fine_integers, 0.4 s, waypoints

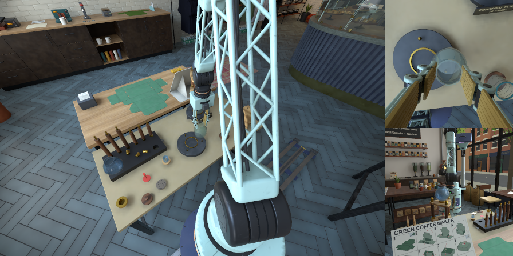R 523 -272 898, 0 -2 -100, -26 -96 2, 51. Base. Camera 42 163 1581, 53 -40 -75, -60 -80 0
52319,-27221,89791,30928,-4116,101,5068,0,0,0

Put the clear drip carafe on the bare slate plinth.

52370,-20008,88041,31136,-4100,12,4099,2,-4,0
